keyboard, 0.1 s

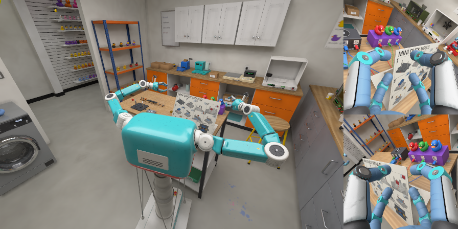R 430 477 960, -24 20 95, 33 94 -11, 44, tips 0 -29 123, 29 0 123, 0 29 123, -29 0 123. L -59 481 1271, 96 21 17, 25 -94 -25, 44, tips 0 29 123, 29 0 123, 0 -29 123, -29 0 123. Base. Camera 806, 0 52 85, 100 1 0

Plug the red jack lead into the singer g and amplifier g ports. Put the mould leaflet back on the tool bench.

esc
